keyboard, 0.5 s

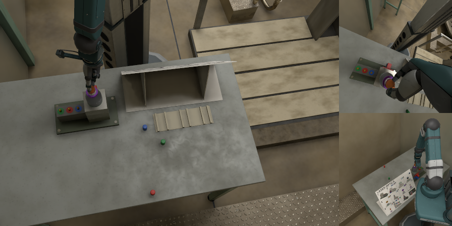R -192 1052 502, -12 80 -59, 16 60 79, 13, tips 16 27 124, 16 64 125, 6 45 63. Base. Camera 1296, 7 93 36, 100 -8 0

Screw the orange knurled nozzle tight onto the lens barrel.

> z7 thumb -2 -27 7 index -3 27 8
